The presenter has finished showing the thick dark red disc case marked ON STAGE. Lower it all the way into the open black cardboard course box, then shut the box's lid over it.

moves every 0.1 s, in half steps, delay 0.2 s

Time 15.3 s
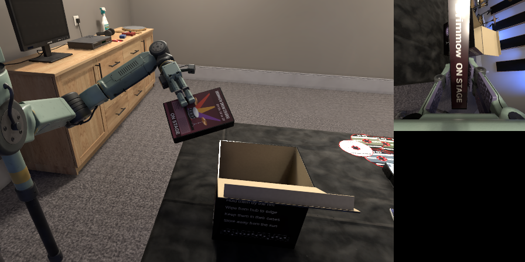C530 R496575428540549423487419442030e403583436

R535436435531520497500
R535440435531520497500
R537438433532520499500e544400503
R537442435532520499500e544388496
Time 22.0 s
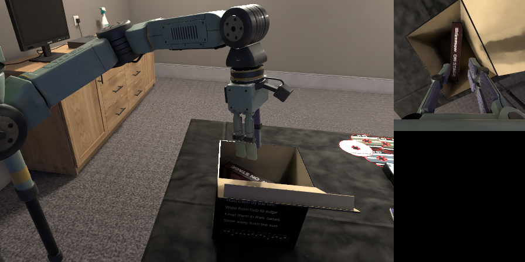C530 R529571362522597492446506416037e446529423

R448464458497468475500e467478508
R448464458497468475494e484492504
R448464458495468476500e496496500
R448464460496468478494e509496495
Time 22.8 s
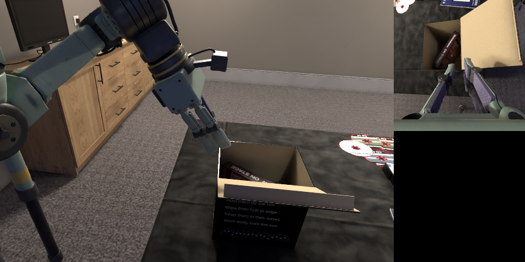C530 R507556344556583508493514401018e440520422

R480536458498468477500e559476446
R491562459498468477500e571480433
R495576459497468475500e577476415
R495580459497468475491e581476399
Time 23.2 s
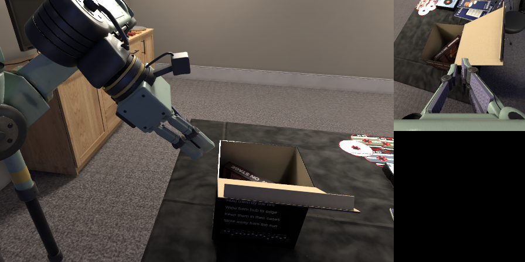C530 R501561335567570522521511403009e452515411

R498580460497468475500e583482381
R506578459497468475500
R536560465497476482500
R566538471498484488500
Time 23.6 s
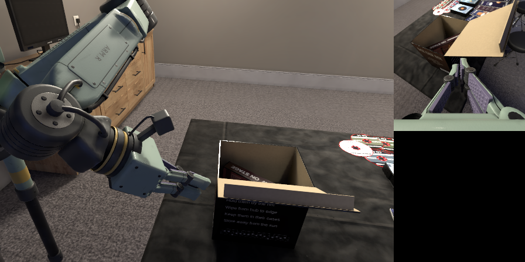C530 R501576327572560536541505409000e470512388

R582504486
R580474496e500516517
R559442510496502501500e485514546
R538422522497504503500e470496556
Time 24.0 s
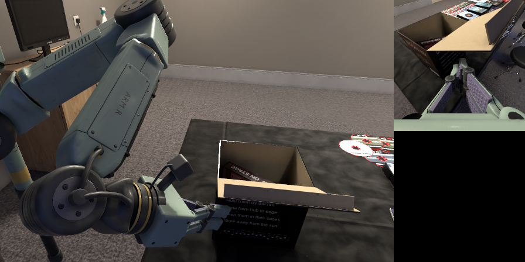C530 R514581322572554543551501414000e475516381

R527414537497506503500e454482566
R525422548497508503500e460508575
R530436563497508503500e456522583
R532450573497506503500e451518579
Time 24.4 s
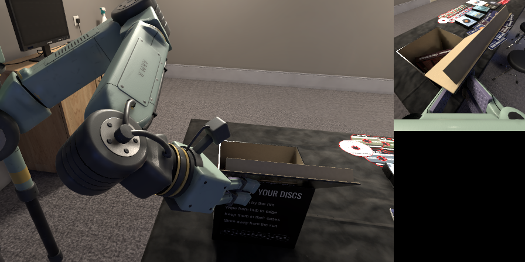C530 R523564329572557539547500412000e468516394

R532464584499506503500
R531480587500506504500
R532500586500506504500
R533514588498506505500
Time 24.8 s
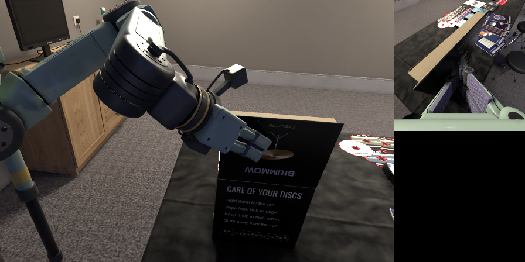C530 R528556343572560535544500410000e457520410

R532528584497506503500
R530542579497506503500
R524556568499506503500
R519558555499506503500
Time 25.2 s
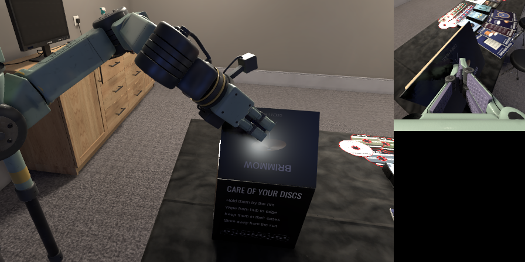C530 R535560361571563531540500408000e446528422

R510550539
R506542528
R501534515
R500526504
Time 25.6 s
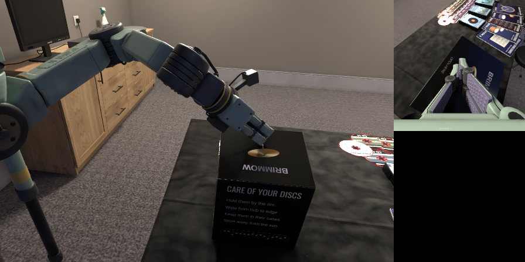C530 R538571372571564528537500407000e441536427

R500518500
R500514500
R500510500
R500508500
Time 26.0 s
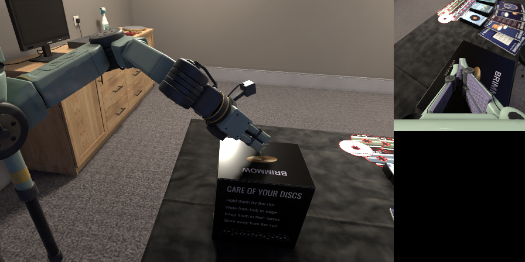C530 R539576373572564528537500407000e441538428

R500506500501500502500
hold
hold
R495486498499500503511
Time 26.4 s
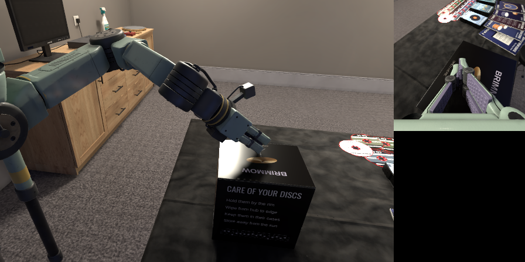C530 R539577373572564528537500407000e441538428

R487462494499500503540
R475432490500500500540
R463416486500500500540
R452412482500500500540
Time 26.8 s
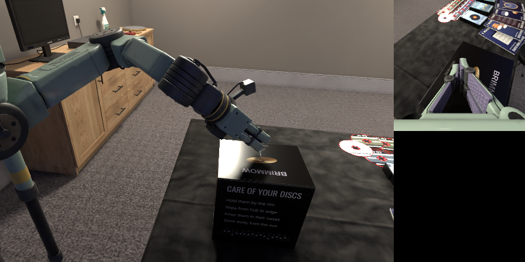C530 R536569372571564528537500407012e440534428

R447420477500500500540
R454438481500500500540
R465456487500500500540
R480476493500500500540
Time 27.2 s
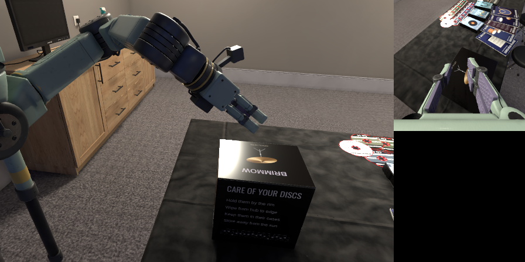C530 R527554368571564528537500407043e435526427

R494492496501500502540
R502498499501500502540
R502500499500500500540
R500500500500500500537
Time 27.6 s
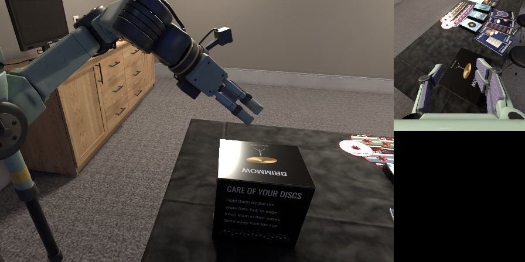C530 R523550366571565528536500407078e435525426

hold
hold
hold
hold
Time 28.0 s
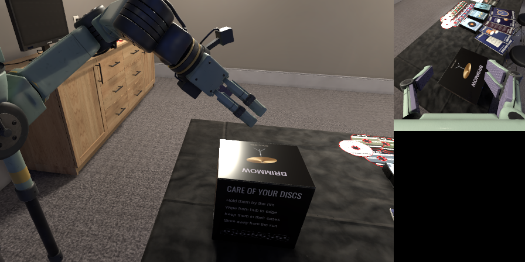C530 R524550367571565528536500407113e435525426

hold
hold
hold
hold
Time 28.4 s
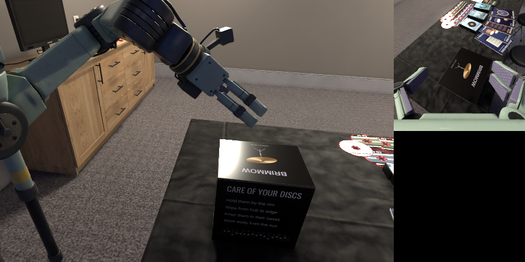C530 R524550367571565528536500407120e435525426

hold
hold
hold
hold
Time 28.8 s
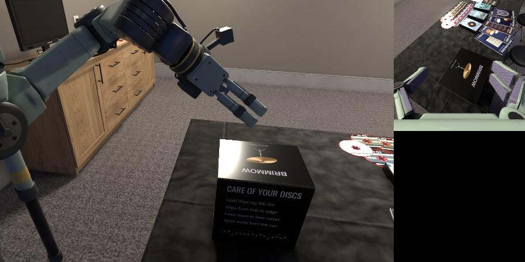C530 R524550367571565528536500407120e435525426

hold
hold
hold
hold
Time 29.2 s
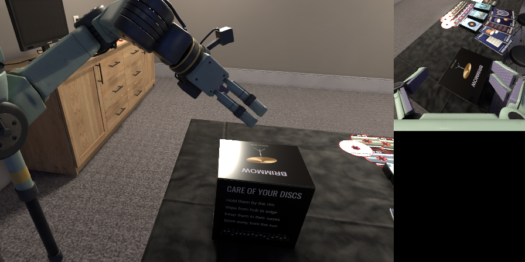C530 R524550367571565528536500407120e435525426

done
